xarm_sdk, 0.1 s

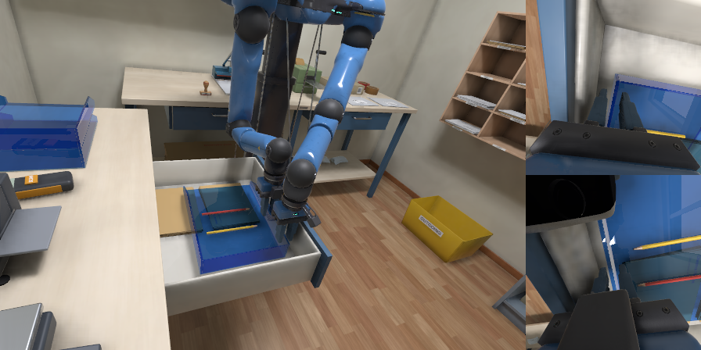R 401 -193 53, 5 0 -100, 0 -100 0, 22. L 529 -192 60, 1 1 -100, 0 -100 -1, 24. Camera 1024 -554 629, -76 39 -52, 36 92 16
right.set_servo_cartesian([400.9, -192.9, 53.3, -179.9, -2.9, 0.0])
right.set_gripper_position(194)
left.set_servo_cartesian([528.8, -192.3, 60.3, -179.7, -0.4, 0.1])
left.set_gripper_position(220)

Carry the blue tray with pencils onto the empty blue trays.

right.set_servo_cartesian([400.3, -192.7, 51.0, -179.7, -2.7, 0.0])
left.set_servo_cartesian([528.9, -192.4, 51.6, -179.8, -0.5, 0.1])
